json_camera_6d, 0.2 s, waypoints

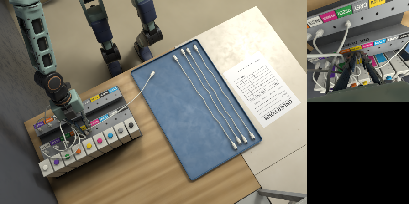R -268 105 1064, 21 63 75, 89 -44 12, 21. Base. Camera 1160, 0 -26 -96
{"arm": {"position": [-0.268, 0.105, 1.064], "rotation": [-0.404, -0.644, 0.650, 0.891, -0.438, 0.121], "gripper": 0.021}, "base": [0.000, 0.000, 0.000]}

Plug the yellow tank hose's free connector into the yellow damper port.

{"arm": {"position": [-0.269, 0.102, 1.060], "rotation": [-0.404, -0.643, 0.650, 0.891, -0.438, 0.121], "gripper": 0.021}, "base": [0.000, 0.000, 0.000]}
